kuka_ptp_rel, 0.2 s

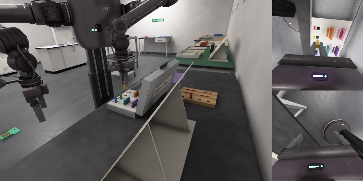R joints 100 83 -121 119 -70 -9 34, 348 -364 93, 0 0 -100, -100 0 0, 110. L joints 103 14 -117 122 -63 -2 132, 313 30 119, 0 0 -100, 89 46 0, 12. Torso joints 794. Base. Camera 959 -244 388, -80 43 -42, 49 87 -5

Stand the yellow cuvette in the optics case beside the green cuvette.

L: PTP_REL {A1 -2.86, A2 -1.35, A3 -1.87, A4 -1.99, A5 1.31, A6 -2.81, A7 -0.71}
L: GRIP(0.0)
